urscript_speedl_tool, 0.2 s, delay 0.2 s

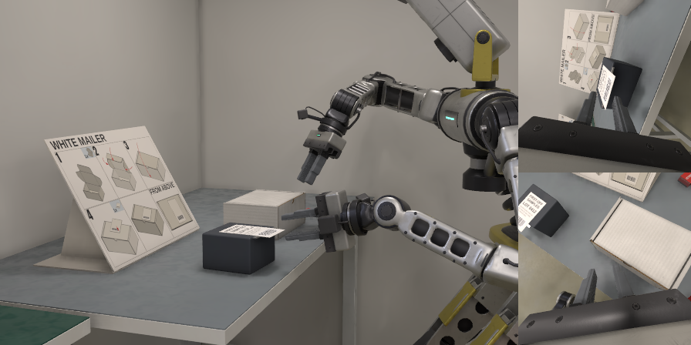R 115 241 1654, -47 86 -21, -41 0 91, 30. L 61 292 1330, -89 21 41, 19 98 -8, 30. Base. Camera 1143, 0 14 99, 100 1 0

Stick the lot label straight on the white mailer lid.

speedl(in_tool([0.029, 0.230, -0.047, -0.05, -0.29, 0.12]), a=5) # right
rq_move(186) # right
speedl(in_tool([-0.004, -0.002, 0.023, -0.01, -0.01, 0.04]), a=5) # left
rq_move(255) # left
set_base([0.000, 0.000, 0.00])
